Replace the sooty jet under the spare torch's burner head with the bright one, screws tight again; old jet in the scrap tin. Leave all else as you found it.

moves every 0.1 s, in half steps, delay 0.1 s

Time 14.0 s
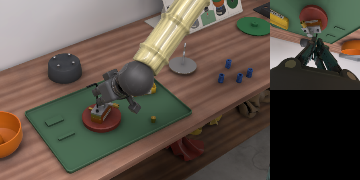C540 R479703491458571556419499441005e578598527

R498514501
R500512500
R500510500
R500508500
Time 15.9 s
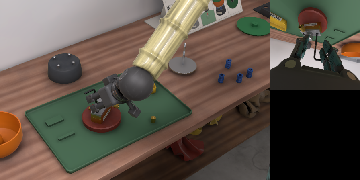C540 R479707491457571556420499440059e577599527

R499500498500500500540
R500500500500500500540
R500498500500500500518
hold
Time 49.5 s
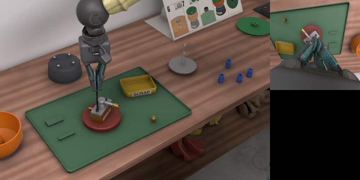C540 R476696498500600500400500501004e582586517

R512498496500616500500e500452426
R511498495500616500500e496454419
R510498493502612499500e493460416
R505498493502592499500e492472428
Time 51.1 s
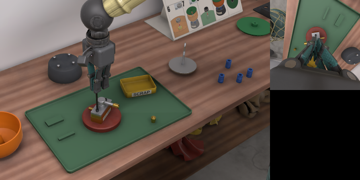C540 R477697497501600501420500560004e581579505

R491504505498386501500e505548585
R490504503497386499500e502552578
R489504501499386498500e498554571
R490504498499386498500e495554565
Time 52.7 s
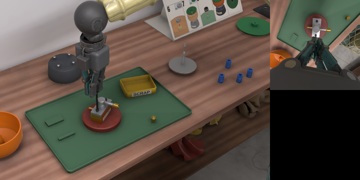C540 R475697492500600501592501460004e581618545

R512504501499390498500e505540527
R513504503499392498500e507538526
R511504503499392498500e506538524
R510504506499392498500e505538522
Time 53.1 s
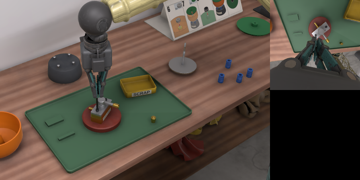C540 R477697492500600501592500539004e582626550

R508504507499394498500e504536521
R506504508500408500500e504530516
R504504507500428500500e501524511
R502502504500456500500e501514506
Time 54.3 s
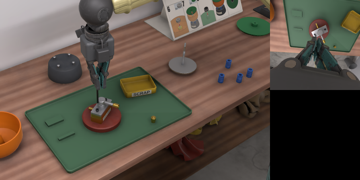C540 R477690494500600501598500522004e584621548

R496492513500608500500e508462485
R498498517500610500500e510464484
R498500521501612502500e510462484
R499498525502614499500e511460481
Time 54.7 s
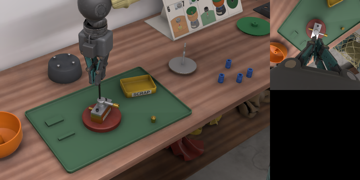C540 R476689498500600500582500443004e586613545

R500498527500614500500e511460481
R501500529500614500500e512462480
R504498529502614499500e513460477
R507498528502614499500e512458476
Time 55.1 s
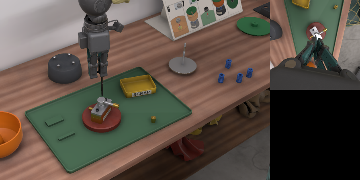C540 R477689504501600500509500400004e588604540

R509498527500614500500e514456475
R510498524501614502500e514454470
R510500520502614499500e511454465
R512500514502614499500e506454459
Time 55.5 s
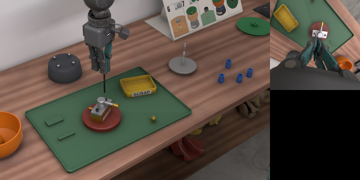C540 R479689509501600500430500428004e590594534

R511500512500614500500e506452454
R513500507500614500500e505450448
R513502503500616500500e501452441
R511502499502614499500e497452434
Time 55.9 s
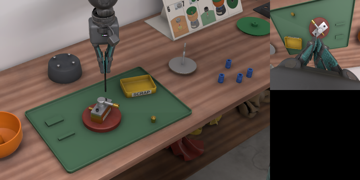C540 R482689511500600499400500507004e591584523

R511502495502614499500e494454427
R508502494502606499500e492458428
R506500495500582500500e492470441
R505500497500554500500e495480460
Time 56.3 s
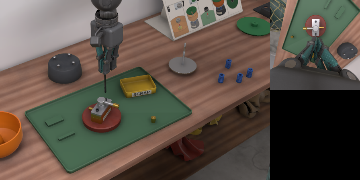C540 R483690510500600500433501574004e589575508

R502500499500526500500
R500500500
R500500500
hold
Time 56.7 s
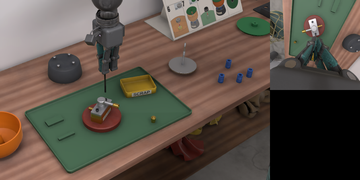C540 R484690510500600500442501581004e589574506

hold
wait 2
R502512499501500502500
R502524499
R500528500
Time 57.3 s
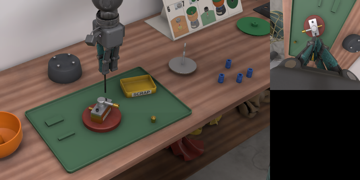C540 R484692510500600500442500581004e588575506

R497526499
R499520498e491508505
R502514499e496506505
R500508500e496504502
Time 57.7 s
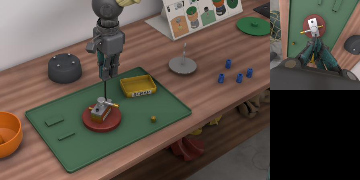C540 R484697510500600500442500581004e586576506

R500506500e496502500
R500504500e497502499
Re500502500
hold
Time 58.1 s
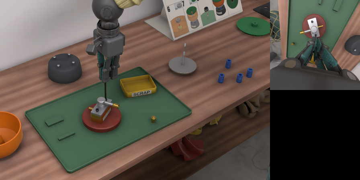C540 R484698510500600500442500581004e586577506

hold
R500504500
R499508498502498499500
R500508500502488499500
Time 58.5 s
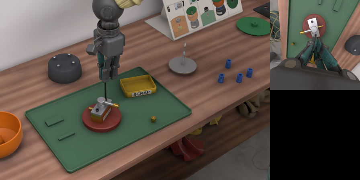C540 R484698510500600500441500581004e586577506

R498508501500478500500
R497508504500470500500e502514530
R497508504500466500500
R497508504500470500500
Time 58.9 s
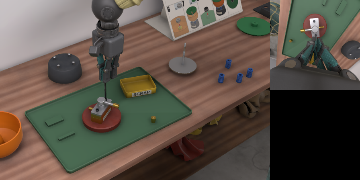C540 R483698510500600500426500567004e587579511

R498508501500478500500
R498508501500488500500
hold
R500508500
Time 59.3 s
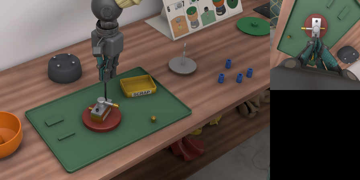C540 R483698511500600500420500560004e587580513

hold
R500508500500496500500
R498506501500476500500
R495504503500452500500e505522536
R492504502500424500500
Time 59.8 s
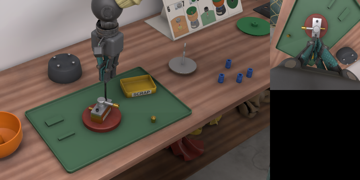C540 R483698511499600500413499549004e588582516

R490504503500402500500e505546567
R489504501500392500500e505552571
R488504499497390499500e503554568
R489504497497390499500e502554560
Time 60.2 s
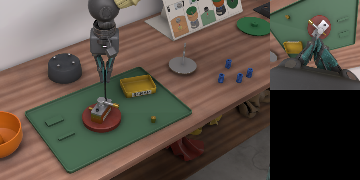C540 R481698511500600501402500479004e589591529

R490504494498390501500e500552552
R492504493498390501500e500552547
R494504492500388500500e500550543
R497504490500388500500e500548540
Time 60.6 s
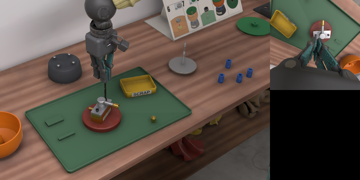C540 R479698510500600501449501414004e589602539

R499504489500390500500e500546536
R502504490500390500500e501544533
R502504490500390500500e500542531
R504504491500390500500e501542529
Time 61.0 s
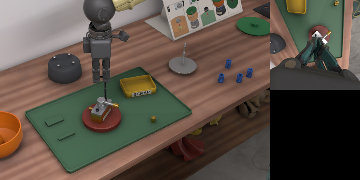C540 R479698507500600501530501405004e589611546

R507504492500390500500e503540528
R509504495500390500500e506540529
R510504497499388498500e505540527
R511504499499390498500e507538526
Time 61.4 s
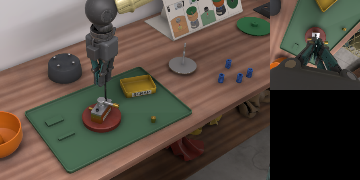C540 R480698506500600501590501457004e590619551

R512504501500394500500e507536523
R510504502500394500500e509534522
R509504504500394500500e507536521
R508504507500394500500e506534520
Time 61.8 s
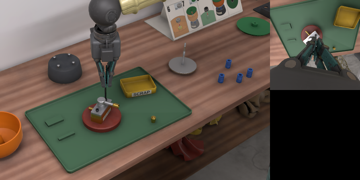C540 R483698506500600501594500535004e591626556

R508504507500396500500e507532519
R506504508500410500500e506528515
R504504507500430500500e504522512
R502498504500458500500e501512506
